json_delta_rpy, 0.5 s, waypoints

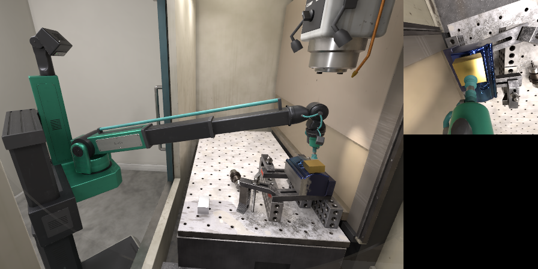R 695 -824 1181, 4 -13 -99, -70 70 -12, 0. Camera -143 -1086 1556, 61 71 -35, 76 -65 1

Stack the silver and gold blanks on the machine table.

{"arm": {"position": {"x": 0.5, "y": -2.7, "z": -25.3}}}
